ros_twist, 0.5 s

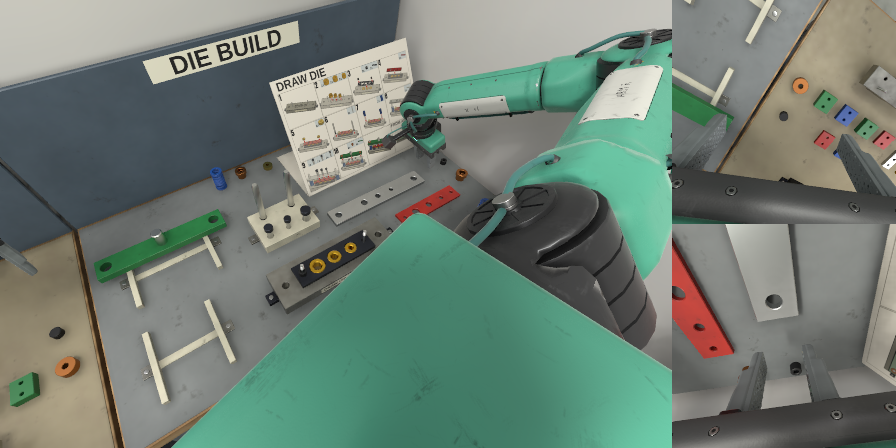R 399 -727 70, -9 -33 -94, 97 -24 -1, 36. L 600 140 253, 0 0 -100, -15 99 0, 110. Base. Head -47 53. Camera 106 -56 685, 41 -44 -80, -73 -69 0

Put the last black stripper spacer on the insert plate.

right_twist: {linear: {x: -0.032, y: -0.162, z: -0.036}, angular: {x: -0.10, y: 0.02, z: 0.00}}
right_gripper: {position: 0.036}
left_twist: {linear: {x: 0.000, y: 0.000, z: 0.000}, angular: {x: 0.00, y: 0.00, z: 0.00}}
left_gripper: {position: 0.110}
cmd_vel: {linear: {x: 0.000, y: 0.000}, angular: {z: 0.000}}
head: {pan: 0.00, tilt: 0.00}
